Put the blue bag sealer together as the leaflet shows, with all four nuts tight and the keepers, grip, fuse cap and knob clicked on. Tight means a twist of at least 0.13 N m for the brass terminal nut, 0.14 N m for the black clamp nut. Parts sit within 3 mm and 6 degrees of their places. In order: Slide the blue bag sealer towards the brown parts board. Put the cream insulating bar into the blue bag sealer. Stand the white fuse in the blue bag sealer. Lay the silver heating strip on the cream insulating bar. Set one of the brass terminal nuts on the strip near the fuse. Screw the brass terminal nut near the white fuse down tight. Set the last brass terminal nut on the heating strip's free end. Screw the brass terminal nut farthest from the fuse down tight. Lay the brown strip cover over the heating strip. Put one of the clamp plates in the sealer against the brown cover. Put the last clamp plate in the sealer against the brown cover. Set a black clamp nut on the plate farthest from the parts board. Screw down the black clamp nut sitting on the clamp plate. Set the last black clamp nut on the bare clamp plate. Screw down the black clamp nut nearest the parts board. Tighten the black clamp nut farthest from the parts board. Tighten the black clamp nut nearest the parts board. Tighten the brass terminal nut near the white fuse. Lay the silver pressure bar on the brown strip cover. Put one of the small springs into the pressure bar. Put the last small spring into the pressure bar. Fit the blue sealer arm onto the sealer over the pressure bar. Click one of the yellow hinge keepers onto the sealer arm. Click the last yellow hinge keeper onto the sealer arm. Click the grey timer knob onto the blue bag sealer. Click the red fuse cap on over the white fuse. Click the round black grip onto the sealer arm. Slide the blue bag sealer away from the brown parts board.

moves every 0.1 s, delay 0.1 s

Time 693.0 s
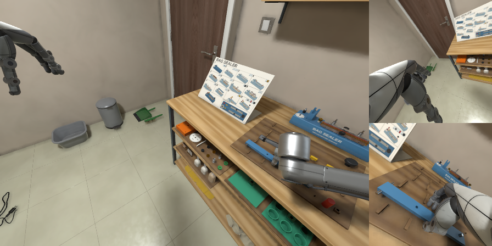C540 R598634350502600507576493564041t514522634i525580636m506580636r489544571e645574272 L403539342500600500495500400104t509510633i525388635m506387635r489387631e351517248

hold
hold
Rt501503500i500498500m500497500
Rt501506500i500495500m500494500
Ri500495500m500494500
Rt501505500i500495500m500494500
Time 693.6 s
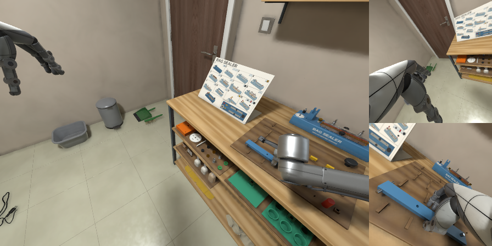C540 R598635350502600508576493564036t514525634i525578636m506577636r489544571e645574273 L403539342500600500495500400104t509510633i525388635m506387635r489387631e351517248

Rt501504500i500495500m500494500
Rt500499500i500495500m500494500
Ri500495500m500499499
Rt501507498i500498499m500496498
Rt502520495i499494498m500492496r500500498
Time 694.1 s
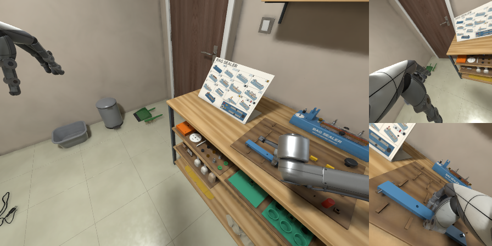C540 R598635350502600508576493564028t515526634i526570636m506571636r489544571e645574273 L403539342500600500495500400104t509510633i525388635m506387635r489387631e351517248

Rt503529491i498489496m500487495r500500497
Rt503530490i498487496m500486494r500500497
R500495499t503529490m499485494r500500497
R500490499t503528490r500500497
R501484500t503528490r500500497
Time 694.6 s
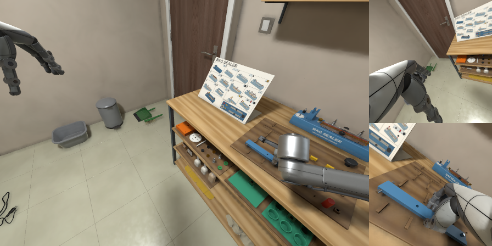C540 R598634350502600507576493564024t515530634i525570635m507570635r489544566e645574272 L403539342500600500495500400104t509510633i525388635m506387635r489387631e351517248

R501482500t503528490r500501497
R500482499t503528490r500501497
R499486499t503528490r500501497
R500492499t503528490
Rt503528490r500501498
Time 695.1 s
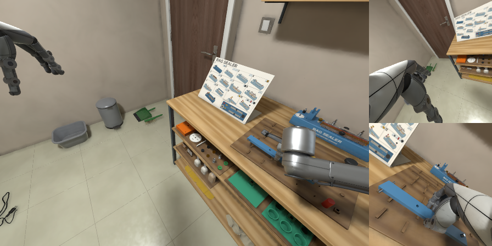C540 R598627350502600508576493564024t515530634i525570635m506570635r489545561e646570273 L403539342500600500495500400104t509510633i525388635m506387635r489387631e351517248

Rt502528490
Rt502528490r500501499
Rt502528490
Rt502528490 B505502493
Rt502528490 B514505481
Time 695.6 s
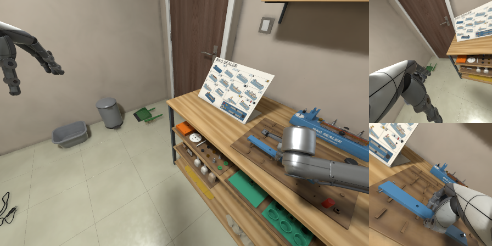C540 R598627351502600508576493564024t515530634i525570635m506570635r489547560e646570273 L403539342500600500495500400104t509510633i525388635m506387635r489387631e351517249

Rt502528490m500486494 B526508467
Rt502528490 B536510455
Rt502528490 B544512444
Rt502528490 B551513435
Rt502528490 B556514428
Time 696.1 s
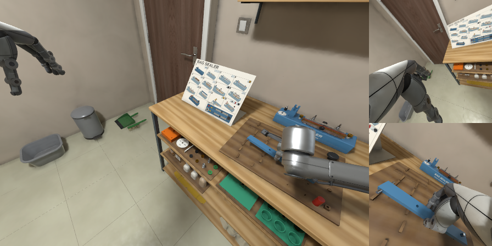C540 R599627351502600507576493564024t515530634i525570635m507570635r489547560e645570274 L403540342500600500495500400104t509510633i525388635m506387635r489387631e351517243

Rt502528490 B559515424
Rt502528490 B560515423
Rt502528490 B560515423
Rt502528490 B556514428
Rt502528490 B551513435
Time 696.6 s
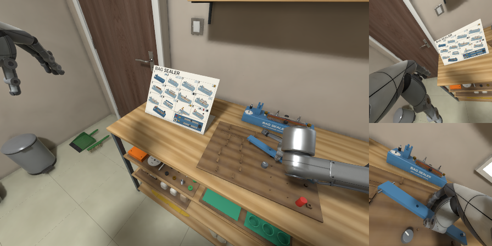C541 R599627350502600507576493564024t515530634i525570635m507570635r489547560e646570272 L404540342500600499495499400104t509510633i525388635m506387635r489387631e351517248

Rt502528490 B544511444
Rt502528491 B535509455
Rt502528491 B525507467
Rt502528490 B514505481
Rt502528490
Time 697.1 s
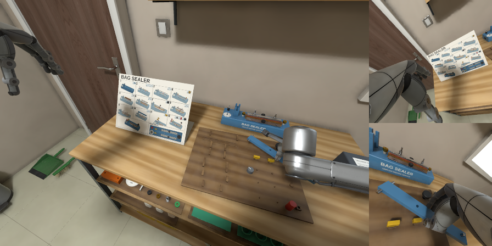C541 R598627350502600507576494564024t515530634i525570635m507570635r489547560e646570271 L404539341500600499495499400104t509510633i525388635m506387635r489387631e351516245

Rt502528490
Rt502528490
Rt502528490
Rt502528490
Rt502528490
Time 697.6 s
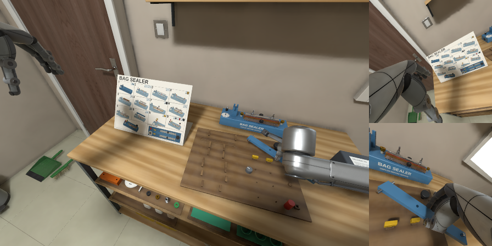C540 R598627350502600507576493564024t515530634i525570635m507570635r489547560e646570273 L403539342500600500495500400104t509510633i525388635m506387635r489387631e351517248

Rt502528490
Rt502528490
Rt502528490
Rt502528490
R500498500t502528490m499486495
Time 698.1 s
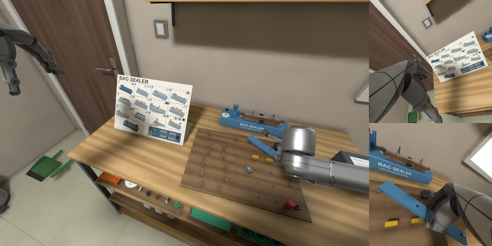C540 R598627350502600508576493564024t515530634i525570635m507570635r489547560e646570273 L403539342500600500495500400104t509510633i525388635m506387635r489387631e351516248

R500494504500499500500t502528490
R500489511500497500500t502528490
R500482522500494500500t502528490
R501478532500492500500t502528490
R501474540500490499500t502528490
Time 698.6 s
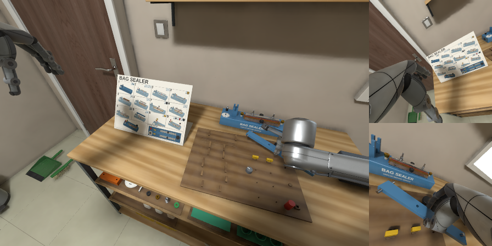C540 R598622357502600507573494569024t515530634i525570635m507570636r489547560e645569275 L403539342500600500495500400104t509510633i525388635m506387635r489387631e351517248

R501474544499489499500t502528490
R501473546499488499500t502528490e490490523
R501474547500488500500t502528490e488489525
R501475548501488500500t502528490e487490525
R501478548500488500500t502528490
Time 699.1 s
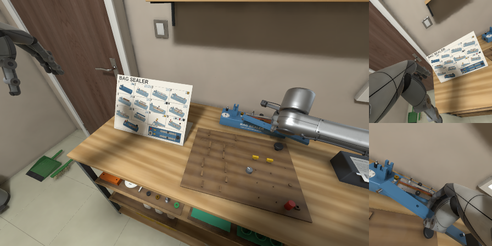C540 R599610381502600505557495582024t515530634i525570635m507570636r489547560e640564286 L404539342500600500495500400104t509510633i525388635m506387635r489387631e351516248

R502480549500487499500t502528490
R502484550501487499500t502528490
R501492547501488500500t502528490
R501501541500490500500t502528490
R501508527501493500500t502528490
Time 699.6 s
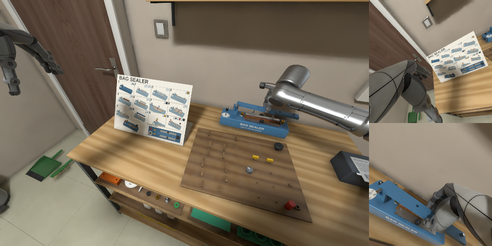C540 R599604408501600502536497593024t515530634i525570635m507570636r489547560e629562302 L404539342500600500495500400104t509510633i525388635m506387635r489387631e351516248

R501512513t502528490
R501509503t502528490
Rt502528490
Rt502528490
Rt502528490i499487496
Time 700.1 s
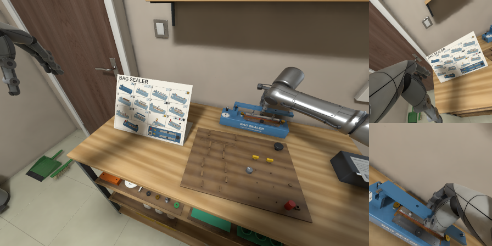C540 R599608412501600504534496594024t515530634i525570635m507570636r489547560e627564304 L404539342500600500495500400104t509510633i525388635m506387635r489387631e351516247

R500499499500499500500t502528490
R500502499500499499500t502528490
R501505498t502528490m499485494
R501508498t502528490e499501501
R501508498t502528490
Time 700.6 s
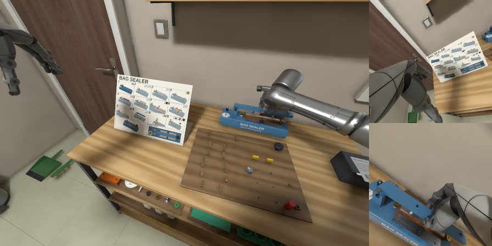C540 R600610412502600504533496594024t515530634i526570635m507570636r489547560e627565303 L404539342500600500495500400104t509510633i525388635m506387635r489387631e351516247

R500509499t502528490
R500508499t502528490
R500505499t502528491
Rt502528490
Rt502528490
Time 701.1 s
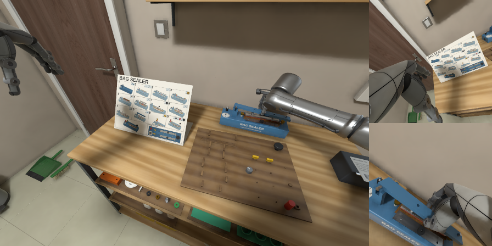C540 R600613412502600504533495594024t515530634i526570635m507570636r489547560e627566304 L404539342500600500495500400104t509510633i525388635m506387635r489387631e351516248

Rt502528490
R500504499t502528491
R500501499499500499500t502528491
R500497499t502528491
R500493499499500500500t502528490
R500489499t502528490
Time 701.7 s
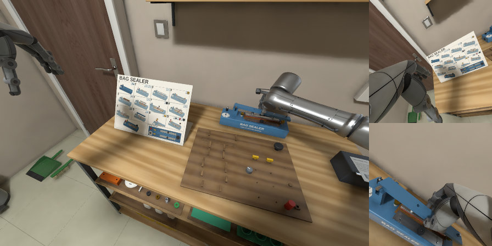C540 R600612412503600503533496594024t515530634i526570635m507570636r489547560e627566304 L404539342500600500495500400104t509510633i525388635m506387635r489387631e351516248

R500490498t503528490
Rt503528490
Rt503528490
Rt503528490
Rt503528490
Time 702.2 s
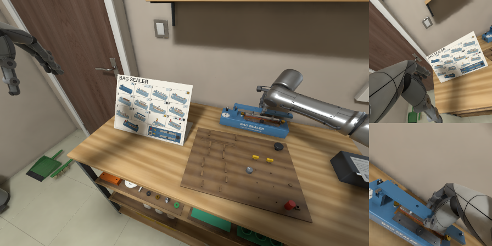C540 R600610412502600503533496594024t515530634i526570635m507570636r489547560e627564304 L404539342500600500495500400104t509510633i525388635m506387635r489387631e351516248

Rt503528490
Rt503528490
Rt503528490
R501497499t503528490
R501496500499501498500t503528490
R501494500499503496500t503528490
R500494500t503528490
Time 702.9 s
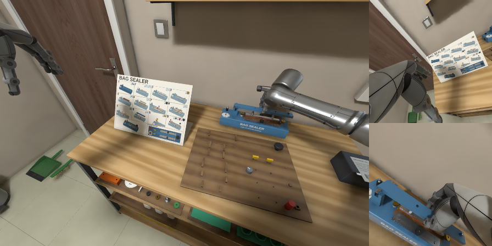C540 R600610412503600502534497594024t515530634i526570635m507570636r489547560e626564304 L404539342500600500495500400104t509510633i525388635m506387635r489387631e351516247

Rt503528490
Rt503528490
Rt503528490
Rt503528490
R500500499501500501500t503528490
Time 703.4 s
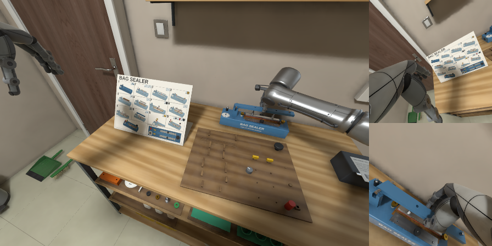C540 R600609412506600502535496594024t515530634i526570635m507570636r489547560e625564305 L404539342500600500495500400104t509510633i525388635m506387635r489387631e351516247

R500503498501501503500t503528490
R500506498501501503500t503528490
R500508498t503528490
R500509498t503528490
R500508499t503528490
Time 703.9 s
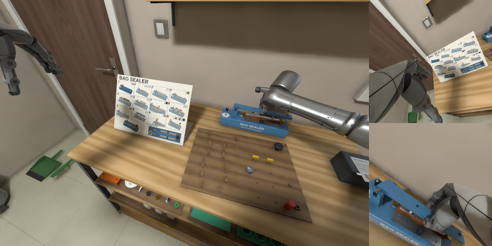C540 R600613412503600503536496593024t515530634i526570635m507570636r489547560e626566304 L404539342500600500495500400104t509510633i525388635m506387635r489387631e351516248

R500504499t504528490
Rt504528490
Rt504528490
Rt504528490
Rt504528490
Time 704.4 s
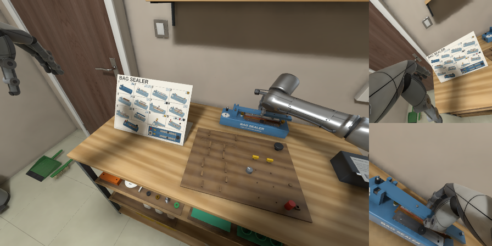C540 R600614412503600503536496593024t515530634i526570635m507570636r489547560e626567304 L404539342500600500495500400104t509510633i525388635m506387635r489387631e351516248

Rt504528490
Rt504528490
Rt504528490
Rt504528490
Rt504528490
R500499499t503520494i498491497m499489496
Rt501506499i499497499m500497499
Rt500499500i500501500m500501500
hold
Ri500501500m500501500
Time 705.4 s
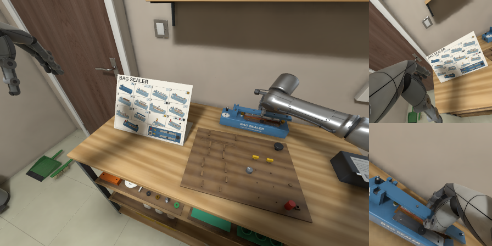C540 R600614412503600503536496593028t515528634i526571635m507572636r489547560e626567304 L404539342500600500495500400104t509510633i525388635m506387635r489387631e351516248

Rt500500499i500501500m500501500
Rt500498500i500503500m500503500
Rt499495500i500506500m500507500r500498504
Ri500505500m500505499r500497507
Rt500498500r500498508
Rr500499506
Rt500501500r500500504
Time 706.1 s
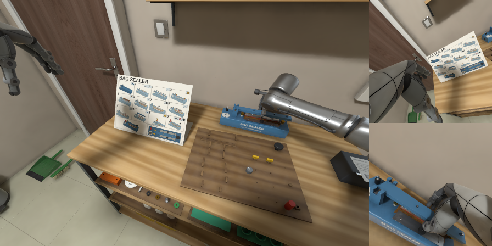C540 R600614412503600503536496593039t514523634i526578635m507578635r489544567e626567304 L404539342500600500495500400104t509510633i525388635m506387635r489387631e351516248

Ri499500500
hold
R501498499r500500501
R501491499
R499484496
R494481485500499500500
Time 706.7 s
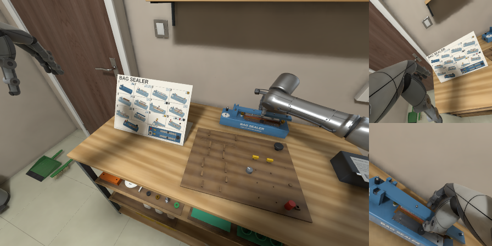C540 R600613412503600503536496593038t514524634i525578635m507578635r489544571e626566304 L404539342500600500495500400104t509510633i525388635m506387635r489387631e351516248

R490485472500498500500
R486495461500497500500e519494478
R482505453500497501500
R481513450499497501500
R481515451499496501500
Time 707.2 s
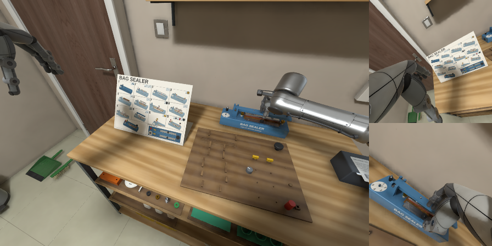C540 R593609395503600504532495594038t514524634i525578635m507578635r489544571e636564293 L404539342500600500495500400104t509510633i525388635m506387635r489387631e351516248

R481517451499496501500
R481518451499497501500
R481519451499497501500e511504479
R482520452499497501500
R483520456499497501500
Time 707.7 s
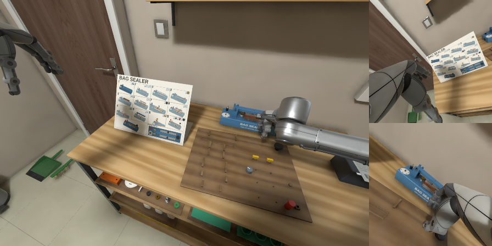C540 R585617373502600505527495596038t514524634i525578635m507578635r489544571e642566283 L403539342500600500495500400104t509510633i525388635m506387635r489387631e351516248

R485519461499497501500
R489516471
R493512482499499500500
R496507491
R499502497
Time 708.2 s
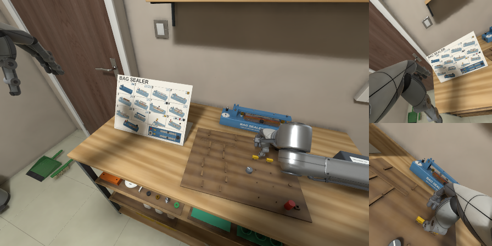C540 R578626356501600505524495597038t514524634i525578635m507578635r489544571e644571276 L403539342500600500495500400104t509510633i525388635m506387635r489387631e351517248

hold
hold
R500503499t500502500i500498500m500498500
R501507500500501501500t501505500i500496500m500495500
R501511500i500496500
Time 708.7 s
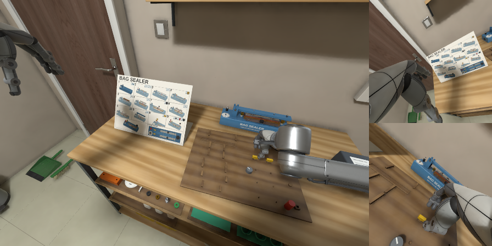C540 R578627355501600504524496597037t514524634i525577635m507578635r489544571e644571276 L403539342500600500495500400104t509510633i525388635m506387635r489387631e351516248

R501512500500501500500t501504500i500495500m500495500
R500512499t501504500i500495500m500495500
R500512499t500502500i500499500m499499500
R500511499t501510498i500496499m499495499r500500498
R501509499t500501500i500499500m500499500r500499500
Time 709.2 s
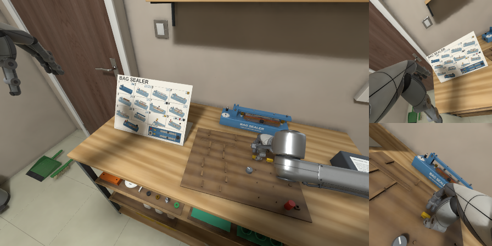C540 R578633356501600504525496597023t515531634i525571635m507570635r489544571e643576276 L403539342500600500495500400104t509510633i525388635m506387635r489387631e351516248

R501505499t500504499i500497500m500497499r500500499e499502501
Rt499497501i500500501m500501501r500500501e500499501
hold
hold
Rt500501501i500497500m500498500
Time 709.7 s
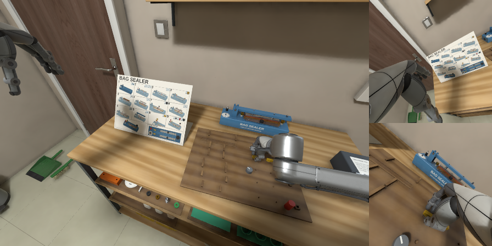C540 R578636356501600504525496597020t516533634i525569636m507569636r489543571e643577276 L403539342500600500495500400104t509510633i525388635m506387635r489387631e351516248

Rt501505500i500494499m500494499
Rt501506500i500493500
Rt501506500i500495500m500495500
Rt501505500i500495500m500496500
Rt500500499i500497499m500496500
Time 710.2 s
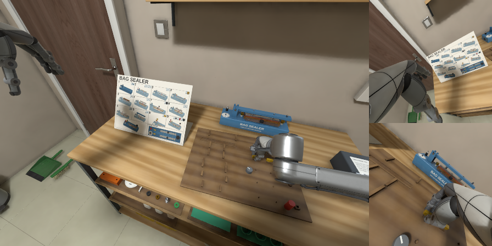C540 R578636356501600504525496597008t516538635i526562636m507563635r489543571e643577276 L403539342500600500495500400104t509510633i525388635m506387635r489387631e351516248

Rt501507498i500496499m500498499
Rt502518494i498493497m500494497r500500498
Rt503529489i497488495m499490494r500500497
Rt503530487i497486494m499488493r500500497
Rt503529487r500500497
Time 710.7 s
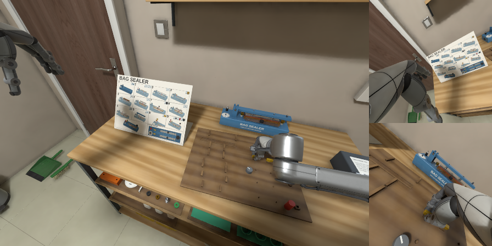C540 R578636356501600504525496597004t517540634i525560635m506561635r489543568e643577276 L403539342500600500495500400104t509510633i525388635m506387635r489387631e351517248

R500495500t503528488r500500497
R500491500t503528488r500500497
R500485499t503528488m499488494r500501497
R500483499t503528488r500501497
R500484499t503528488i497485494r500501497
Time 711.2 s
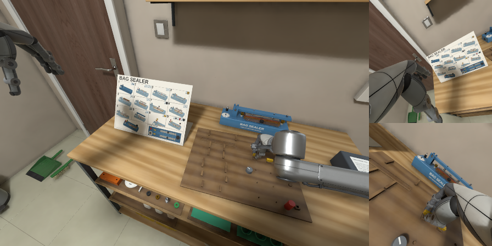C540 R578632356501600504525496597004t517540634i526560635m506561634r489544564e643575276 L403539342500600500495500400104t509510633i525388635m506387635r489387631e351517248

R500488499t503528488
Rt503528488r500501498
Rt503528488
Rt503528488r500502499
Rt503528488
R500498500t503528488
R500492505t503528488
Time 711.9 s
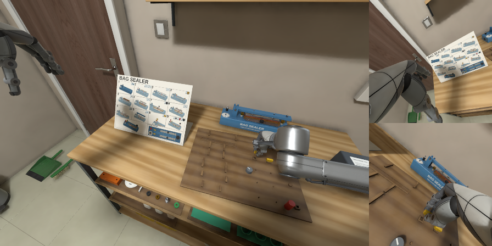C540 R578628356501600504525496597004t517540634i527560636m506561635r489547560e644572276 L403539342500600500495500400104t509510633i525388635m506387635r489387631e351516248

R499485513t503528488
R497480526500501500500t503528488e492492521
R496478538500502500500t503528488e487492529
R495476548t503528488
R495476551500501500500t503528488
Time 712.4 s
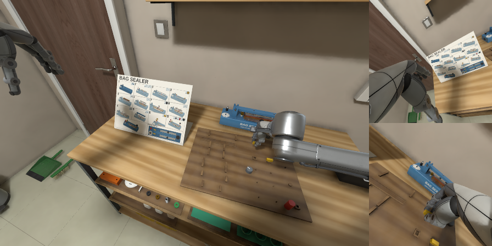C540 R577621366501600503526497596004t517540634i527560636m506561635r489547560e641569284 L403539342500600500495500400104t509510633i525388635m506387635r489387631e351517249

R495478553500502500500t503528488
R495480554t503528488
R495481554501502500500t502528488
R495482555t502528488e468493537
R495484556501502500500t502528488e465492536
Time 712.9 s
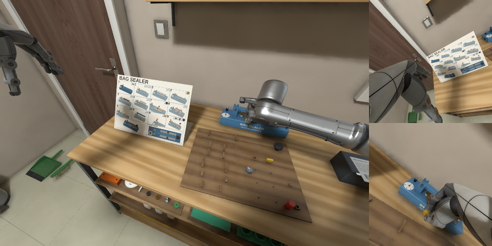C540 R574610394500600502529498596004t517540634i527560636m506561634r489547560e628567302 L404539342500600500495500400104t509510633i525388635m506387635r489387631e351516248

R495486556t502528488e462492535
R495490553501502499500t502528488
R496495548t502528488
R497502536t502528488
R499507521t502528488
